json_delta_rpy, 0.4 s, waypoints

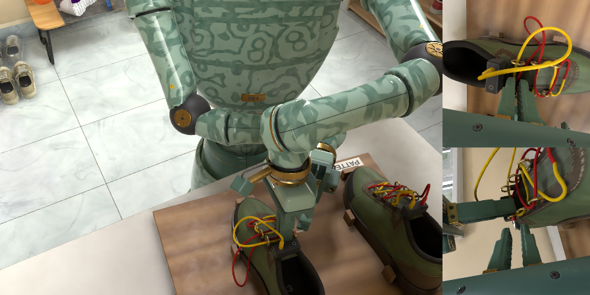R 551 59 148, 95 -30 -9, -11 -2 -99, 14. L 576 20 156, 25 3 -97, -94 -22 -25, 6. Base. Camera 1000 -104 862, -66 2 -75, 3 100 1

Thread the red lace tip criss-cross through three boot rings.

{"right": {"position": {"x": 16.7, "y": -4.1, "z": -0.4}, "rotation": {"roll": 0.0, "pitch": 0.1, "yaw": -0.1}}, "left": {"position": {"x": 0.1, "y": 0.0, "z": 0.2}, "grip": 0.00}}
